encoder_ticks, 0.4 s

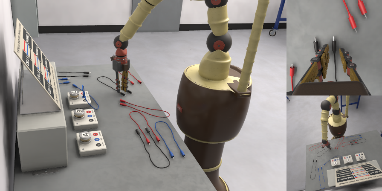R joints 30 14 55 81 5 34 -148, 473 -244 857, -4 7 -100, 91 41 0, 30. Torso joints 284. Base. Camera 929 1383 1736, -30 -83 -48, -95 30 8
2393,2205,2679,2967,2101,2432,361,30,284,0,0,2048

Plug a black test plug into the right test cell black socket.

2393,2217,2684,2960,2104,2422,360,30,284,0,0,2048
